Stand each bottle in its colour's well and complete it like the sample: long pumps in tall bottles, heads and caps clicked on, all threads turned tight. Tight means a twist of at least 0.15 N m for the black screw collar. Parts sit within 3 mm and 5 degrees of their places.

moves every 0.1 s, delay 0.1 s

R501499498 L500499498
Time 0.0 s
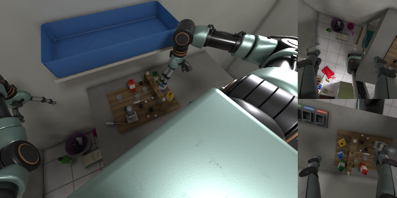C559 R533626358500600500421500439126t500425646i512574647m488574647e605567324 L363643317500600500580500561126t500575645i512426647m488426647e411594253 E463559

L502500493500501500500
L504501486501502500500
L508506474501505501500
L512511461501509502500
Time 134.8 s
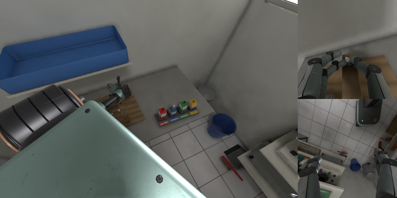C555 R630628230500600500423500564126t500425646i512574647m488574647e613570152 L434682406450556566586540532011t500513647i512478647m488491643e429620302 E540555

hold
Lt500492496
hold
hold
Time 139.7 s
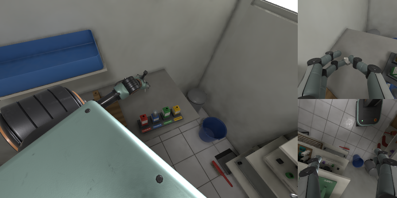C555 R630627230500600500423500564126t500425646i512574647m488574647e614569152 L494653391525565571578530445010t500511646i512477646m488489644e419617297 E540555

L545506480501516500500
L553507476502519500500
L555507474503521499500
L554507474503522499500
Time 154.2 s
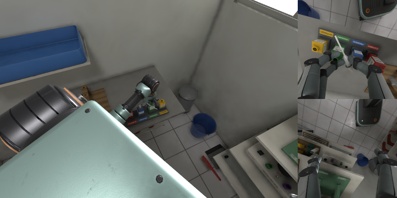C555 R630628230500600500423500564126t500425646i512574647m488574647e613569152 L498676362496600508421502439012t500509644i512474645m488487646e449627297 E540555

L446508526501463504500
L447519523500460503500
L451528519500458502500
L452536516500455501500
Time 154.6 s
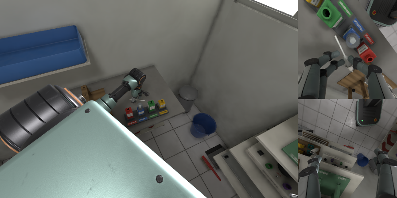C555 R630627230500600500423500564126t500425646i512574647m488574647e614569152 L476679373488599504463499407012t500509644i512474645m488487646e435620307 E540555

L454539512500454500500
L456542508500452499500
L458543504501450499500
L464540500501453498500
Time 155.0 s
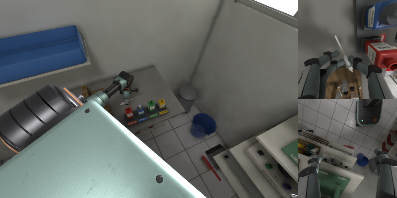C555 R630627230500600500423500564126t500425646i512574647m488574647e614569152 L457695378488599494528498404012t500509644i512474645m488487646e431616312 E540555

L472534498501458498500
L481527497502469498500
L491518498502481499500
L496509498501491500500
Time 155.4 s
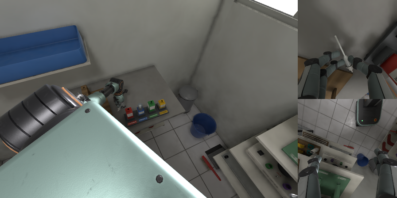C555 R630627229500600500423500564126t500425646i512574647m488574647e614569152 L445710378495599490577497436012t500509644i512474645m488487646e433615315 E540555

hold
hold
hold
hold
L499500500497500500500
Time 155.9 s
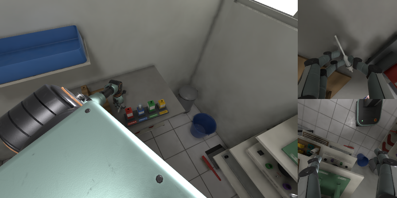C555 R630627229500600500423500564126t500425646i512574647m488574647e614569152 L444713377496599490582498443012t500509644i512474645m488487646e434615315 E540555

L499500500495499501500
L500500500494499501500
L500500499493499502500
L498500501493498502500
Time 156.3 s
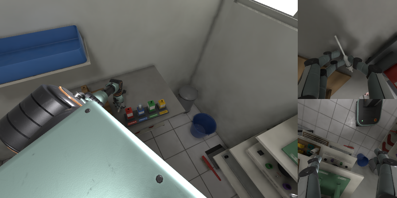C555 R630627230500600500423500564126t500425646i512574647m488574647e614570152 L444713378495599485582495444012t500509644i512474645m488487646e439614319 E540555

L499500501493498502500
L500499498494499501500
hold
hold
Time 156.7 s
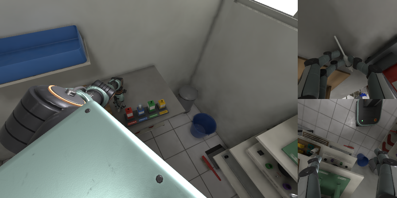C555 R630627230500600500423500564126t500425646i512574647m488574647e614569152 L444713378494597475584492446012t500509644i512474645m488487646e451606331 E540555

hold
hold
hold
L499499500501500500500
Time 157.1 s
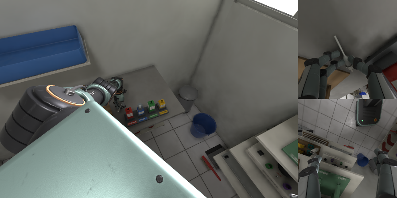C555 R630627230500600500423500564126t500425646i512574647m488574647e614569152 L444713377494596474584491446012t500509644i512474645m488487646e452606332 E540555

L499499501504501500500
L500498498506501499500
L500498495507502498500
L500499497507502498500
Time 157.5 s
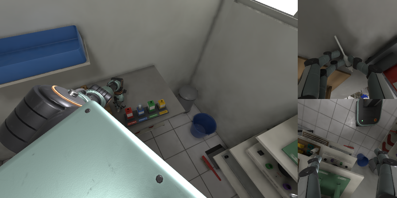C555 R630628229500600500423500564126t500425646i512574647m488574647e613569151 L444713377493597478583493445012t500509644i512474645m488487646e444611324 E540555

L499501498508502498500
L500502499507501498500
L500504499504500498500
L501505500
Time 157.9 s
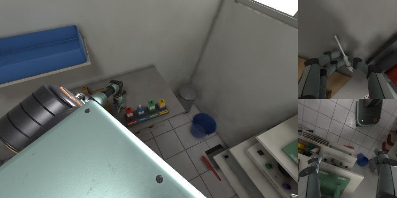C555 R630627230500600500423500564126t500425646i512574647m488574647e614570152 L444714377495599489582497442012t500509644i512474645m488487646e436615316 E540555

L500505499
L500503499
L500499499i500501500m500505498
hold
